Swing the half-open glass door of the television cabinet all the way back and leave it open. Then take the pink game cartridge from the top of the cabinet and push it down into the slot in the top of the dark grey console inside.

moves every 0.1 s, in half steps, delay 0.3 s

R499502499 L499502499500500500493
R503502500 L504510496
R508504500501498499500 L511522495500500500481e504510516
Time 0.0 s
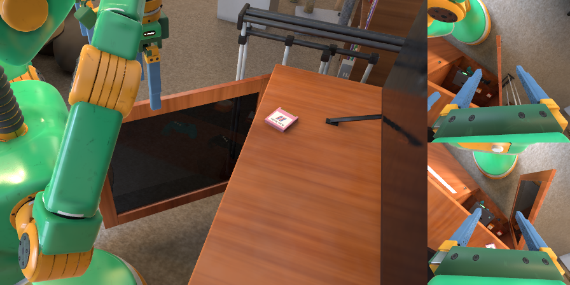C545 R474601384500600500457500590080e470563339 L438602428500600500455500589080e393563418

R517510503501496499500 L524544491503500500500e509518533
R525514506501496499500e521512505 L536566485504500499477e513518534
R534516509503494497500e524516508 L547582480e523512530
R539518510502492496500e518514508 L554594479503500497476e537510531
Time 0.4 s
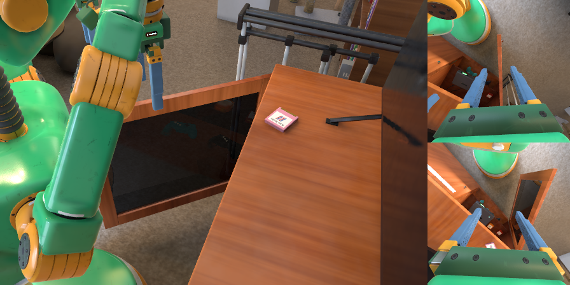C545 R476601385501600501456500590080e470563339 L440606427500600500455500589054e393564419

R539518510502492496500e514512509 L554598479503500497500e546512534
R538518511502494496500 L551598482502500496490e552510528
R538520511503494494500 L541596486502500496500e552508520
R539518512504492496500 L529594492502500496500e545518524
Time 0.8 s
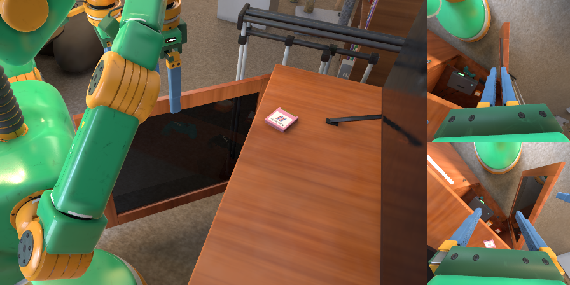C545 R483605387502600501451500587080e474566340 L451625423499600504455496589008e399567426

R541518511504492496500 L515584505503500494500e529528528
R539518512504492493500 L501570516503500494500e512530524
R539516512506492492500 L491552528504500496500
R539516512506494492500 L483532541506500497500
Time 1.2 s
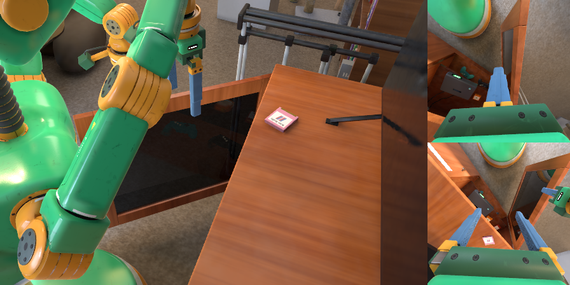C545 R492609389504600503447500585080e477569342 L459645421500600506455495589000e411569431

R541518511507494490500 L477516555509500497500
R539518512507492490500 L473506567513500496500
R539516512507492490500 L468502580517500495500
R541516514509494489500 L469500590520500495500
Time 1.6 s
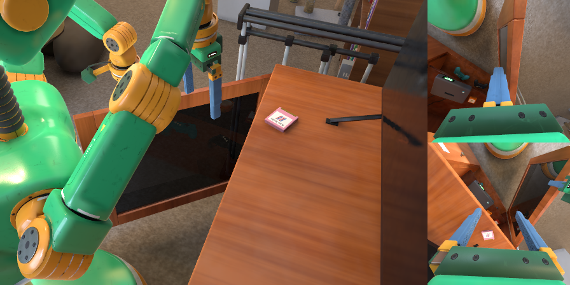C545 R501612392509599507442500582080e480572343 L456655429502600509455493589000e411575436

R541518514509494489500 L471500594523500498500
R541516514509492489500 L473500594523498498500e468510492
R541516514509492489500 L478498598523498498500e478500491
R541516514510494488500 L482498600523500498500e486500494
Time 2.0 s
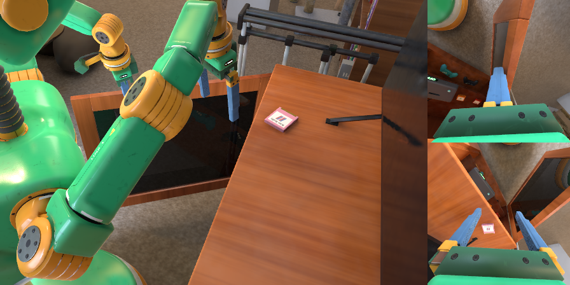C545 R510616395516598513437499578080e484574342 L450656446506598519455486588000e398583438

R541516514512494486500 L486498599521500496500
R541516514513492488500 L492498599521498496500
R541514514513492488500 L496498595521498496500
R541514514515494486500e516498479 L500496588517500498500
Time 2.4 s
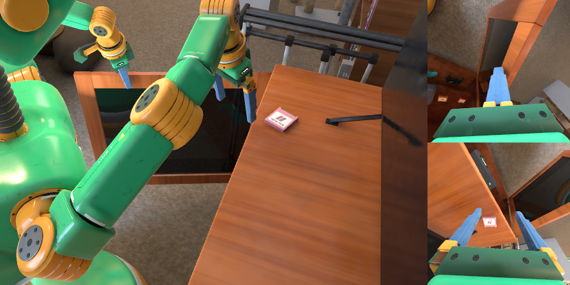C545 R519620398522595521433500574080e487576340 L446656467509594533454475585000e393585437

R541514514515494486500e513500476 L502496572511500497500
R541514514515492486500 L503498558510500499500
R539514512515492486500 L503498541
R535514511513494488500 L503496530
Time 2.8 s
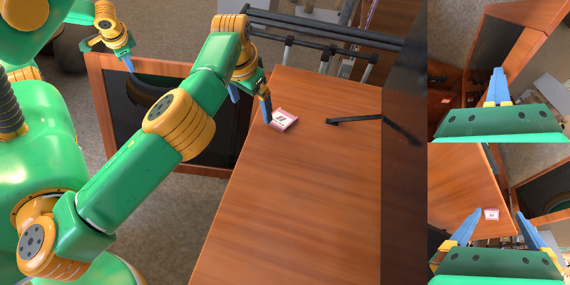C545 R528623401530590531429499570080e491577336 L445656486511590543454467582000e393589439

R527510508510496490500 L501498521
R518506505507498493500 L501500513
R510504502504498496500 L500498506501498499500
hold
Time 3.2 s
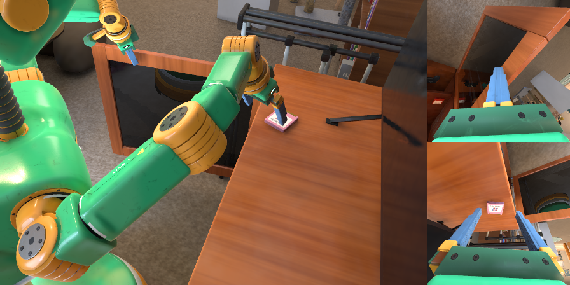C545 R536626404536584541425499566080e495579333 L446656495511589545454465581000e396594441

hold
hold
hold
hold
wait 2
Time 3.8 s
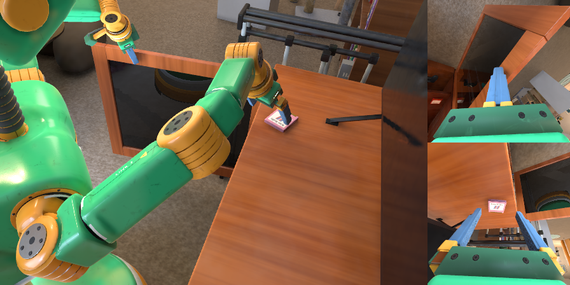C545 R538627405537582543424500565080e496580332 L446656496511589545453465581000e397595442

L500498503
L501498507
L503498509
L501498510
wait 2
R503510503 L499496501
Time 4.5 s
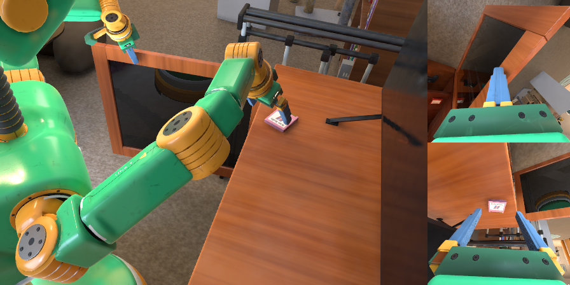C545 R538627405537582544424500565080e496580332 L446656496510589544453465581000e397594442

R508520506500502500500 L496490490
R515530510499504501500 L491482470504502499500
R518538513499504501497 L487482452
R518540516 L483482444503500500500
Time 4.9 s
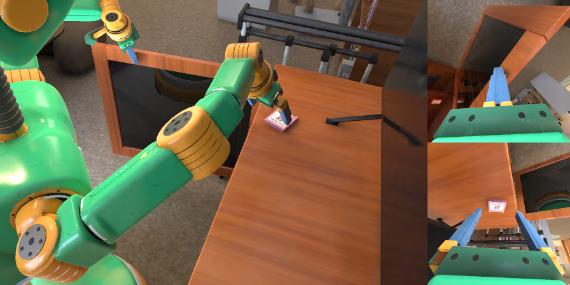C545 R538627405537582543424500565080e496580332 L446656496510589544453465581000e397595442

R518538516499502499495 L480482444
R515530513 L484486454
R510524510 L490494469
R507516507 L493498484
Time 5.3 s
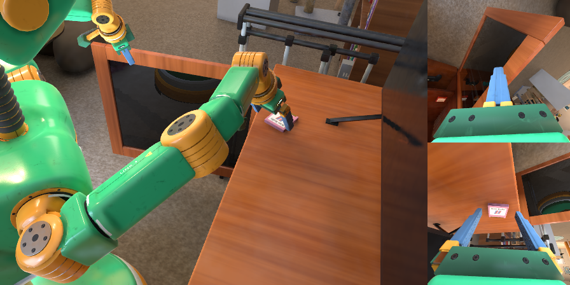C545 R542635408537583542426500567077e496587338 L444651488512587547453463580000e391589438

R504510504 L497500494
R501506501
R501502499500500500497
R501502499500500500497
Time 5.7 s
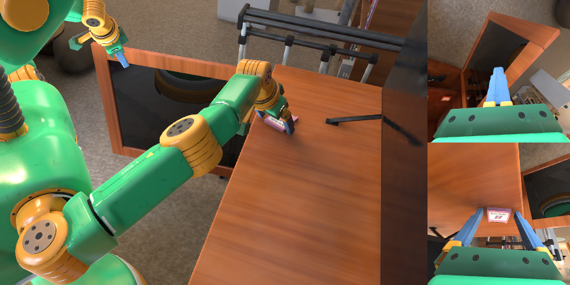C545 R545640411538583541426501567072e495593343 L442649481512587547453463580000e388584434

R499502499500500500460
R499502499503500500460
R499502499503500500490
R499502499500500500490
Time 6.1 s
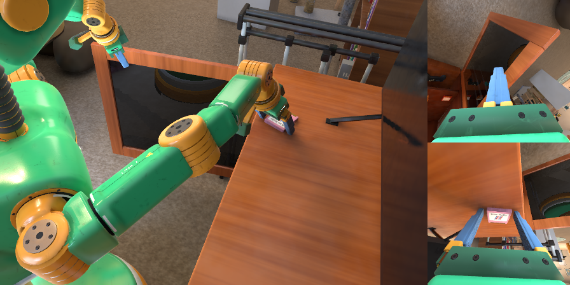C545 R545641411538583541426501567069e494594344 L442649481512588547453463580000e389584434

R499502499500500500490
hold
R501502499
hold
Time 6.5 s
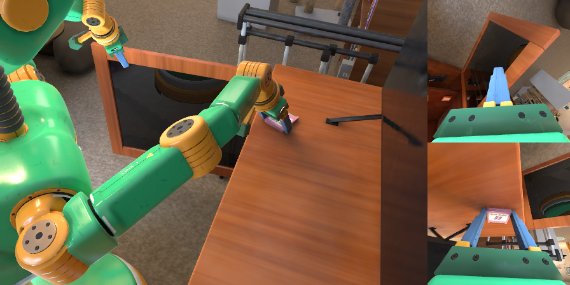C545 R545641411538583541426501568055e495593343 L442649481512588547453463580000e389584434

hold
hold
hold
L500502497
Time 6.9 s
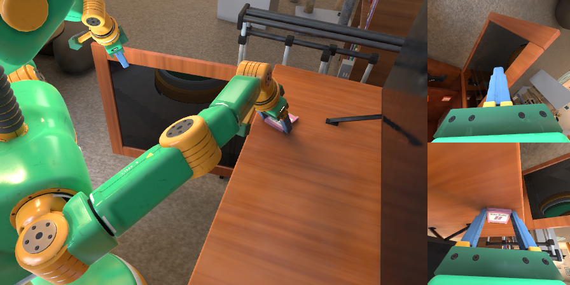C545 R545641411538583541426500568055e495593343 L442649481512588547453463580000e389584434

L499502496
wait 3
R497496497
R494488494499498499500
R489478491492492494500
